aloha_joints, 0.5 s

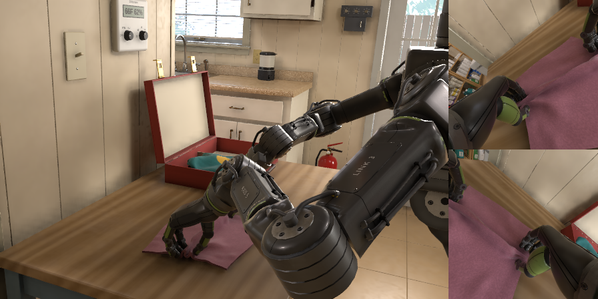R joints 59 25 -85 107 22 -77 80, 468 -6 17, 5 8 -100, 99 12 6, 27, tips 15 27 124, 21 68 125, 4 70 125, -13 67 122, -28 69 109. L joints 39 54 -62 120 24 -69 67, 455 199 15, 4 -6 -100, -100 -2 -4, 14, tips 16 -37 121, 21 -65 123, 4 -68 124, -13 -67 122, -28 -69 110. Torso joints 447. Base. Camera 106 920 461, 35 -89 -27, -92 -38 4
[0.679, 0.939, -1.082, 2.089, 0.422, -1.197, 1.172, 0.15, 0.016, -0.037, 0.121, 0.021, -0.065, 0.123, 0.004, -0.068, 0.124, -0.013, -0.067, 0.122, -0.028, -0.069, 0.110, 1.030, 0.437, -1.489, 1.874, 0.388, -1.338, 1.401, 0.28, 0.015, 0.027, 0.124, 0.021, 0.068, 0.125, 0.004, 0.070, 0.125, -0.013, 0.067, 0.122, -0.028, 0.069, 0.109, 0.447, 0.000, 0.000, 0.000]

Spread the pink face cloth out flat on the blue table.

[0.673, 0.938, -1.085, 2.082, 0.416, -1.189, 1.173, 0.06, 0.016, -0.040, 0.122, 0.021, -0.060, 0.124, 0.004, -0.064, 0.124, -0.013, -0.063, 0.122, -0.028, -0.065, 0.110, 1.024, 0.435, -1.494, 1.866, 0.380, -1.334, 1.404, 0.00, 0.016, 0.044, 0.120, 0.020, 0.059, 0.124, 0.004, 0.064, 0.124, -0.013, 0.063, 0.122, -0.028, 0.065, 0.109, 0.447, 0.000, 0.000, 0.000]
